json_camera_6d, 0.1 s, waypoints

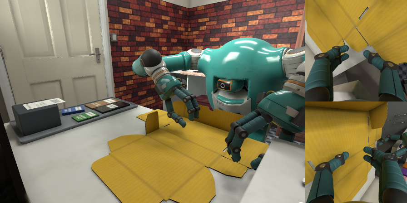R 104 51 505, 47 83 -30, 43 -51 -75, 35, tips 0 -26 146, 12 26 146, -12 26 147. L 191 113 340, -48 83 28, 88 47 9, 35, tips 0 26 145, 12 -26 146, -12 -26 146. Base. Camera 252, -2 -96 -30
{"right": {"position": [0.104, 0.051, 0.505], "rotation": [0.772, -0.220, 0.596, 0.431, -0.509, -0.746], "gripper": 0.035, "thumb": [0.000, -0.026, 0.146], "index": [0.012, 0.026, 0.146], "middle": [-0.012, 0.026, 0.147]}, "left": {"position": [0.191, 0.113, 0.340], "rotation": [0.057, -0.291, 0.955, 0.877, 0.471, 0.092], "gripper": 0.035, "thumb": [0.000, 0.026, 0.145], "index": [0.012, -0.026, 0.146], "middle": [-0.012, -0.026, 0.146]}, "base": [0.000, 0.000, 0.000]}

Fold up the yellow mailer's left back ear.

{"right": {"position": [0.103, 0.058, 0.505], "rotation": [0.719, -0.220, 0.659, 0.457, -0.564, -0.687], "gripper": 0.035, "thumb": [0.000, -0.027, 0.146], "index": [0.012, 0.025, 0.147], "middle": [-0.012, 0.026, 0.147]}, "left": {"position": [0.192, 0.114, 0.341], "rotation": [0.057, -0.292, 0.955, 0.877, 0.471, 0.091], "gripper": 0.034, "thumb": [0.000, 0.026, 0.146], "index": [0.012, -0.025, 0.147], "middle": [-0.012, -0.025, 0.147]}, "base": [0.000, 0.000, 0.001]}
